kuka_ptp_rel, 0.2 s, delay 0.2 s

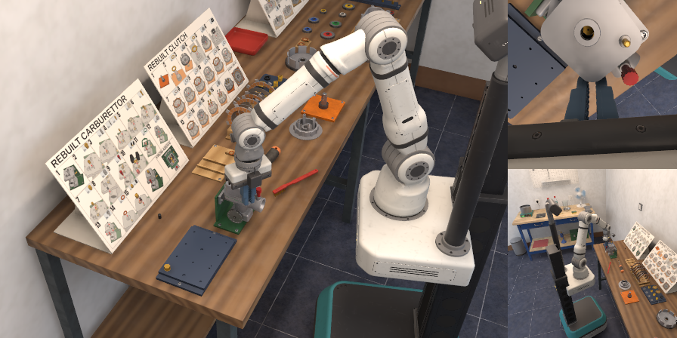R joints -22 14 116 0 50 77, 469 167 980, 1 0 -100, -81 -59 0, 8. Torso joints 464. Base. Camera 287 1340 2119, 11 -75 -66, -99 -14 0

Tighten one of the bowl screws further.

PTP_REL {A1 0.27, A2 0.06, A3 -0.08, A4 0.51, A5 -0.05, A6 2.97}
GRIP(0.3)
